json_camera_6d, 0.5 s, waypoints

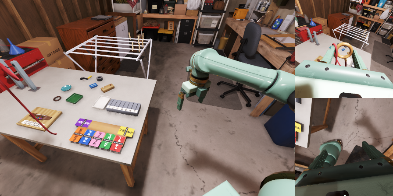R 199 25 574, 0 74 67, 92 -27 30, 110. L -424 -151 295, -16 -40 90, 99 -6 15, 53. Base. Camera 640, 0 -74 -67
{"right": {"position": [0.199, 0.025, 0.574], "rotation": [-0.403, -0.612, 0.681, 0.915, -0.270, 0.299], "gripper": 0.110}, "left": {"position": [-0.424, -0.151, 0.295], "rotation": [0.002, -0.916, -0.402, 0.987, -0.063, 0.147], "gripper": 0.053}, "base": [0.000, 0.000, 0.000]}

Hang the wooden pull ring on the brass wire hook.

{"right": {"position": [0.198, 0.025, 0.574], "rotation": [-0.403, -0.612, 0.681, 0.915, -0.271, 0.298], "gripper": 0.110}, "left": {"position": [-0.425, -0.151, 0.296], "rotation": [0.001, -0.916, -0.402, 0.987, -0.063, 0.146], "gripper": 0.044}, "base": [0.045, 0.079, -0.037]}
